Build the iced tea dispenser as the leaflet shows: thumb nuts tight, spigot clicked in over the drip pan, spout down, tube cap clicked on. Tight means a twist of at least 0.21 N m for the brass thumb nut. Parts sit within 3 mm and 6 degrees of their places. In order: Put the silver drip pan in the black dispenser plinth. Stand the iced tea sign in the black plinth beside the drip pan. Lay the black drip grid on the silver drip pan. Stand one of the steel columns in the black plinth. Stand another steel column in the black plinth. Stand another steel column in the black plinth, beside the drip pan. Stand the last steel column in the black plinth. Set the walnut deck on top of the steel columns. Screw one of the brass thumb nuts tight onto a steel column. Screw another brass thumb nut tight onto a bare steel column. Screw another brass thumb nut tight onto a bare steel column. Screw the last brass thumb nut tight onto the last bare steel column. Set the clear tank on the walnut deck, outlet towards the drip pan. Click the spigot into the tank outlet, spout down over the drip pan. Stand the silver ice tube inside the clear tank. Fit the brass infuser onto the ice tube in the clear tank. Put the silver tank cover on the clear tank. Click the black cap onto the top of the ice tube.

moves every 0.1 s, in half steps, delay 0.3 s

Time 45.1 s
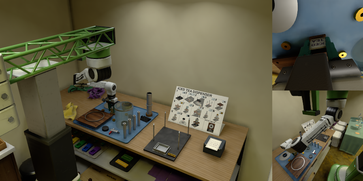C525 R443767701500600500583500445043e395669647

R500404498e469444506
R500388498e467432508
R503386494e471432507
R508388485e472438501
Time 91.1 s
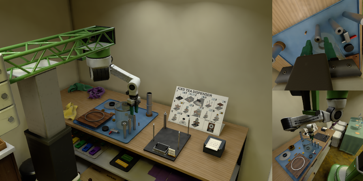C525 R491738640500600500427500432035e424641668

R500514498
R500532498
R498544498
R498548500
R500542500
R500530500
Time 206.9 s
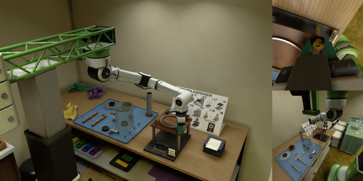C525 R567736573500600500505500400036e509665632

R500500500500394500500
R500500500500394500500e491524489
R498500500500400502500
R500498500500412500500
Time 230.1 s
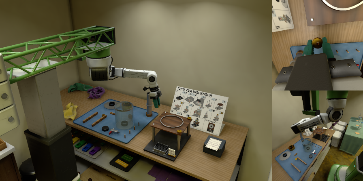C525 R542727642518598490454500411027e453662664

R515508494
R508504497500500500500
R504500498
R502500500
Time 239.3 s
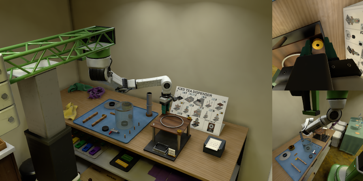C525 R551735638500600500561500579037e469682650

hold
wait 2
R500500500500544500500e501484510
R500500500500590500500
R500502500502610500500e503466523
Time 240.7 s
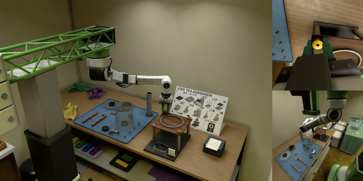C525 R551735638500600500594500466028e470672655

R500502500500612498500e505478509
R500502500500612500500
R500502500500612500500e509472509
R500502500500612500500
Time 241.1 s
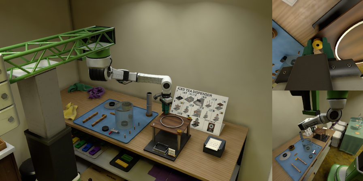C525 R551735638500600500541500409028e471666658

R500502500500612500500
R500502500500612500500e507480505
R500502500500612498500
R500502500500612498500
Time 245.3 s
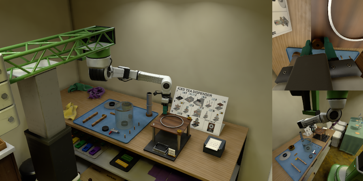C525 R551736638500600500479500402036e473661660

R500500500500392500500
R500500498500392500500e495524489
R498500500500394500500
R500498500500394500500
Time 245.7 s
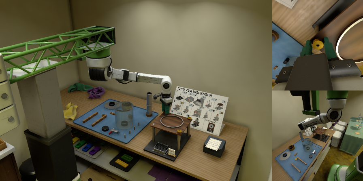C525 R551736638500600500560500420036e471668657

R500500498500394500500e495526487
R500500498500394500500
R500500500500394500500
R500500500500402500500e496526483
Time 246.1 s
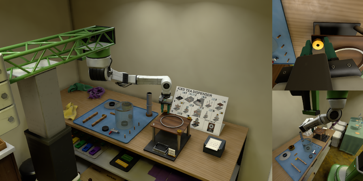C525 R551735638500600500597500475036e470672655

R500498500500414500500
R500498500500438500500
R498500498500470500500
R500500500500492500500
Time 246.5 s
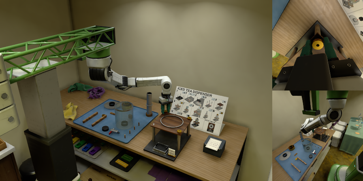C525 R551736638500600500589500546036e469677652

hold
R500500500500500500464
hold
hold
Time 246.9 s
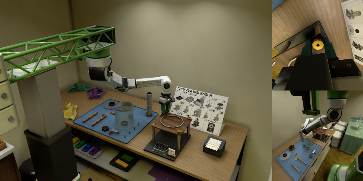C525 R551736638500600500577500563036e469680651

hold
hold
hold
hold
hold
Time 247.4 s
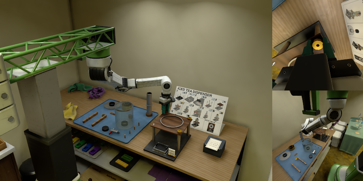C525 R551736638500600500577500563029e469680651

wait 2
R500498498500544500500e503484512
R500498498500586500500
R500498500500606500500
R500498500500606500500e504468517
R500498500500606500500
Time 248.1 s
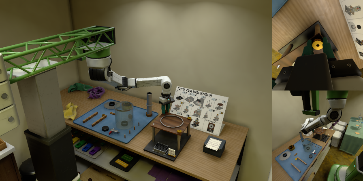C525 R551736638500600500589500546029e469679651

R500498500500608500500e506468517
R500498500500608500500
R500498500500606500500
R500498498500606500500e507472511
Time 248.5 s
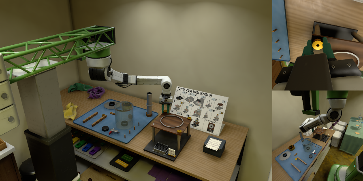C525 R551736638500600500596500472029e470673655

R500498500500606500500
R500498500500608500500e505472511
R500498500500608498500
R500498500500606498500e505472511
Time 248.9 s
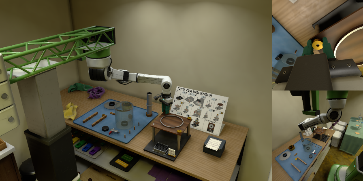C525 R551736638500600500541500409029e472666658

R500498500500606500500
R500498500500608500500
R500498500500608500500
R500498500500606500500e507478505
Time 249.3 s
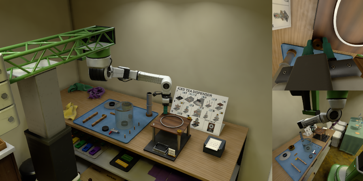C525 R551736638500600500476500403029e473662659

R500498500500606500500
R500498500500608500500
R500498500500608500500e505480505
R500498500500606500500
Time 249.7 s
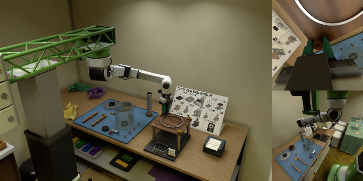C525 R551736638500600500415500447029e474658660

R500498500500606500500
R500498500500608498500e503482504
R500498500500608498500
R500498500500606500500
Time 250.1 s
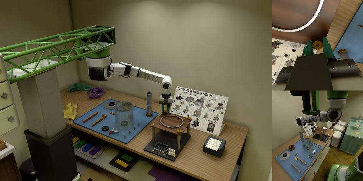C525 R551736638500600500402500521029e475654661

R500498500500604500500e504486502
R500498500500594500500
R500498500500578500500
R500498500500546500500
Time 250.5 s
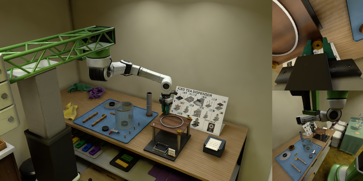C525 R551736638500600500452500588029e477651662

R500498500500518500500
hold
hold
hold
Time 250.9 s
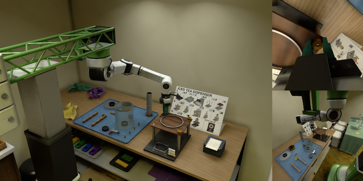C525 R551736638500600500487500599029e477650662

hold
hold
R500496500
hold
hold
R500496500500500500510
R500496500500500500507
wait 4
R500500498500478500500e500498500
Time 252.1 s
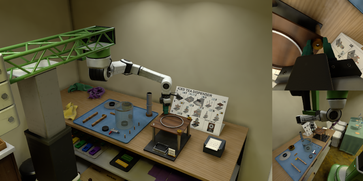C525 R551736638500600500488500599035e477650662

R500500498500436500500
R500500500500406500500e496508500
R498500500500396500500
R500500500500394500500
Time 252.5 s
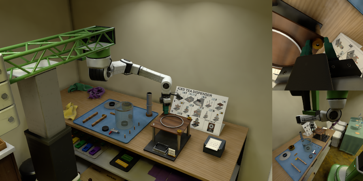C525 R551736638500600500482500598036e477649662

R500500500500394500500e492512499
R500500500500394500500
R500498500500394500500
R498498498500394500500e496514498
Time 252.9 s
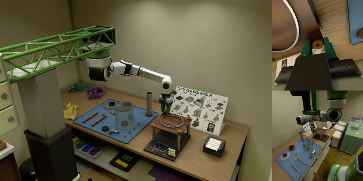C525 R551736638500600500422500563036e476652662

R500500500500394500500
R500500500500394500500e494514497
R500500500500392502500
R500498500500394500500
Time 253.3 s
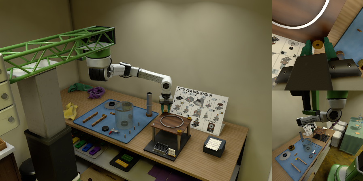C525 R551736638500600500400500492036e475655661

R500500498500394500500e495516495
R500500500500394500500
R500498500500394500500
R498500500500394502500e495522493
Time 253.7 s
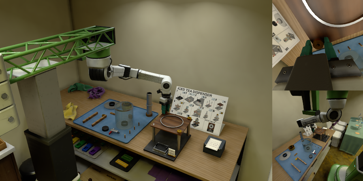C525 R551736638500600500434500425036e473659660

R500498500500394500500
R500500498500394500500e495520493
R500500500500394500500
R500500500500394500500
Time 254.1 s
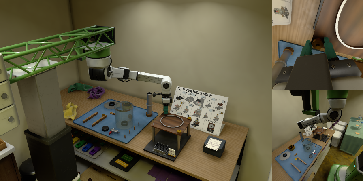C525 R551736638500600500504500400036e472663659

R500500500500394500500e495524489
R498500498500394500500
R500498500500394500500
R500500500500394500500e496526485
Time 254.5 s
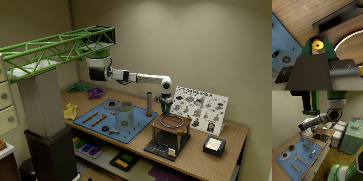C525 R551736638500600500572500431036e471668657

R500500500500394500500
R500500498500400500500
R500500498500412500500e497524488
R500498500500438500500
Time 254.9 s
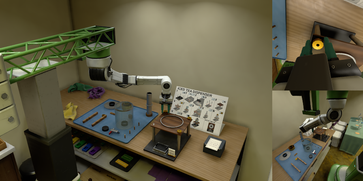C525 R551736638500600500600500500036e470674654

R500498500500470500500
hold
hold
R500500500500502500464
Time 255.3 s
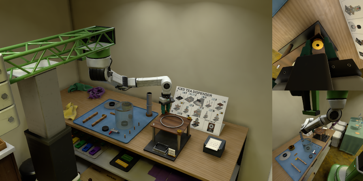C525 R551736638500600500582500558036e469678652

hold
hold
hold
hold
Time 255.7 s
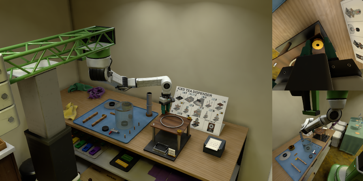C525 R551736638500600500580500560036e469679652

hold
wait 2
R500500500500542500500
R500500500500584500500e502474514
R500500500500604500500
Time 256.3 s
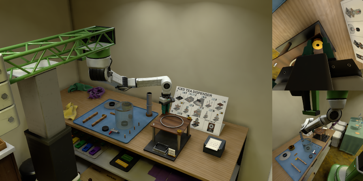C525 R551736638500600500580500560028e469679652

R500500500500606500500
R500500500500606500500e506470517
R500498500500606500500
R500498500500606500500
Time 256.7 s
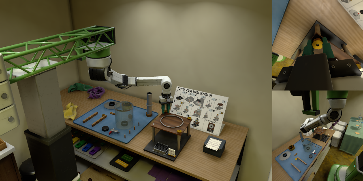C525 R551736638500600500599500517028e470675654

R500498500500606498500e505472513
R500498500500606498500
R500498500500608498500
R500498500500608498500e505474511
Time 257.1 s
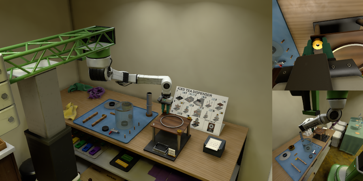C525 R551736638500600500583500444027e471669657

R500498500500606500500
R500498500500606500500
R500498500500606500500e505478507
R500498500500606500500
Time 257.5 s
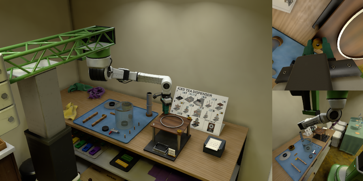C525 R551736638500600500520500402027e472664659

R500498500500606500500e505478507
R500498500500606500500
R500498500500608500500e505480505
R500498500500608500500
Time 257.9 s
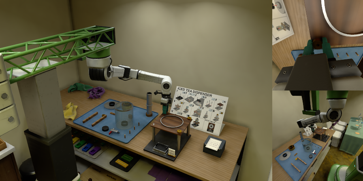C525 R551736638500600500440500420027e474658660

R500498500500606500500e505480505
R500498500500606500500
R500498500500606500500e506482503
R500498500500606500500
